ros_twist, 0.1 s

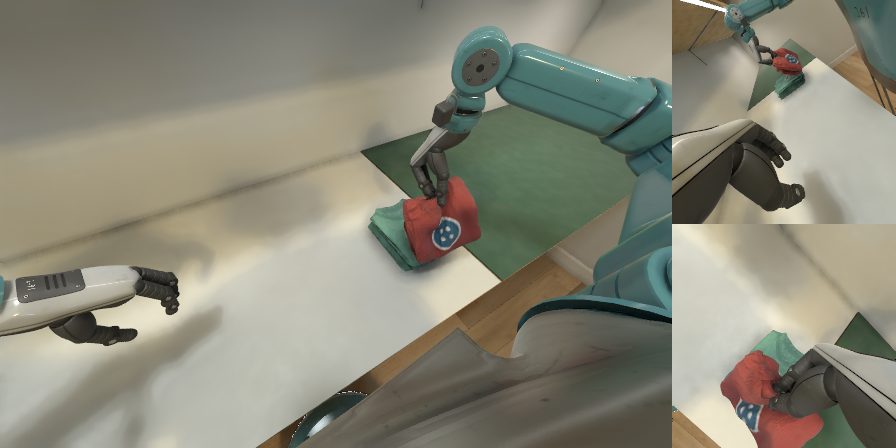R 362 -373 160, -62 0 -79, 79 0 -62, 0, tips 16 38 125, 22 52 126, 3 49 125. L 400 140 142, 0 0 -100, -28 96 0, 37, tips 15 -21 124, 21 -73 125, 4 -73 125. Base. Head -30 50. Camera 182 -39 468, 56 -32 -77, -50 -87 0

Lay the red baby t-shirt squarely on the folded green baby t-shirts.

right_twist: {linear: {x: 0.034, y: 0.002, z: -0.043}, angular: {x: 0.00, y: 0.00, z: 0.00}}
right_gripper: {position: 0.000}
right_thumb: {thumb_x: 0.000, thumb_y: 0.000, thumb_z: 0.000}
right_index: {index_x: 0.000, index_y: 0.000, index_z: 0.000}
right_middle: {middle_x: 0.000, middle_y: 0.000, middle_z: 0.000}
left_twist: {linear: {x: 0.000, y: 0.000, z: 0.000}, angular: {x: 0.00, y: 0.00, z: 0.00}}
left_gripper: {position: 0.037}
left_thumb: {thumb_x: 0.000, thumb_y: 0.000, thumb_z: 0.000}
left_index: {index_x: 0.000, index_y: 0.000, index_z: 0.000}
left_middle: {middle_x: 0.000, middle_y: 0.000, middle_z: 0.000}
cmd_vel: {linear: {x: 0.000, y: 0.000}, angular: {z: 0.00}}
head: {pan: 0.00, tilt: 0.00}
